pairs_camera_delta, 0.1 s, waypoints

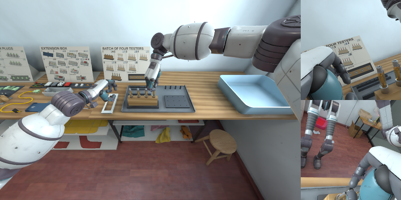R 18 -68 620, 2 71 70, -52 61 -60, 1, tips 23 41 134, 27 69 136, 9 56 78. L -217 -43 624, 39 25 89, -7 97 -24, 10, tips 24 -36 133, 26 -80 135, 9 -54 93. Base. Head 0 45. Camera 546, 0 -71 -71

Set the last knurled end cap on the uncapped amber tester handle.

R: position x=+1 y=-1 z=+0 rotation rx=+0.5 ry=+20.8 rz=+22.3 grip=-1 thumb thumb_x=+1 thumb_y=+8 thumb_z=-3 index index_x=+2 index_y=-8 index_z=-4 middle middle_x=+0 middle_y=-1 middle_z=+1 | L: position x=+0 y=+1 z=+0 rotation rx=+0.0 ry=-0.1 rz=+0.0 grip=-1 thumb thumb_x=+0 thumb_y=+0 thumb_z=+0 index index_x=+0 index_y=+0 index_z=+0 middle middle_x=+0 middle_y=+0 middle_z=+0 | base forward=+0 left=+0 turn_left=+0.0 | head pan=-0.4 tilt=+0.0
